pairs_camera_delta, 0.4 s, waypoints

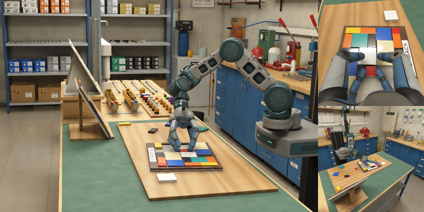R 97 155 1683, 5 89 -46, -76 33 56, 49, tips 0 -36 157, 36 0 157, 0 32 156, -32 0 156. Base. Camera 563, 1 -98 -22

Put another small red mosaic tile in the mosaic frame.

position x=+1 y=-6 z=-4 rotation rx=+1.2 ry=+2.4 rz=-10.8 grip=+6 thumb thumb_x=+0 thumb_y=-1 thumb_z=+0 index index_x=+2 index_y=+0 index_z=+0 middle middle_x=+0 middle_y=+4 middle_z=+0 ring ring_x=-5 ring_y=+0 ring_z=+1 | base forward=+0 left=+0 turn_left=+0.0
